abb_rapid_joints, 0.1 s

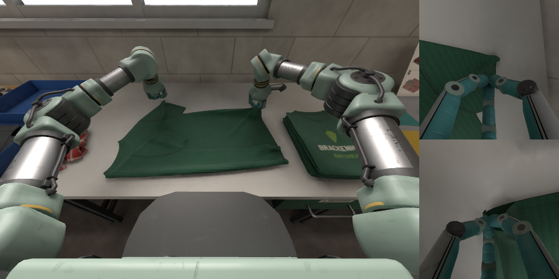R joints 97 23 -103 61 -128 95 49, 696 -243 875, 27 -21 -94, -74 58 -34, 0, tips 0 -4 146, 6 3 146, -6 3 147. L joints 84 30 -73 74 83 -100 -92, 724 254 919, 54 16 -83, 79 23 56, 3, tips 0 9 146, 8 -5 147, -8 -5 147. Torso joints 264. Base. Head 0 49. Camera 105 0 1297, 66 0 -75, 0 -100 0
T_ROB_R: MoveAbsJ [96.6,23.1,-102.7,60.5,-128.1,94.8,49.0], vmax, fine, tool0;
T_ROB_R: g_MoveTo 0.0;
T_ROB_R: Set_thumb [0.0,-4.4,145.6];
T_ROB_R: Set_index [6.0,3.0,146.1];
T_ROB_R: Set_middle [-6.0,2.6,147.1];
T_ROB_L: MoveAbsJ [84.2,30.4,-72.9,74.0,83.2,-100.3,-92.1], vmax, fine, tool0;
T_ROB_L: g_MoveTo 2.8;
T_ROB_L: Set_thumb [0.0,9.5,146.0];
T_ROB_L: Set_index [7.6,-5.3,147.1];
T_ROB_L: Set_middle [-7.8,-5.3,146.9];
Set_torso [264.2];
Set_base [0.0,0.0,0.0];
Set_head [0.0,48.7];

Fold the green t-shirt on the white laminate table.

T_ROB_R: g_MoveTo 51.2;
T_ROB_R: Set_thumb [0.0,26.9,120.8];
T_ROB_R: Set_index [-31.7,-18.6,105.9];
T_ROB_R: Set_middle [32.5,-18.9,104.7];
T_ROB_L: MoveAbsJ [83.8,28.7,-72.6,69.7,82.1,-98.3,-95.2], vmax, fine, tool0;
T_ROB_L: g_MoveTo 56.5;
T_ROB_L: Set_thumb [0.0,38.5,146.0];
T_ROB_L: Set_index [32.6,-20.3,147.1];
T_ROB_L: Set_middle [-32.8,-20.3,146.9];
Set_base [0.2,0.0,0.0];
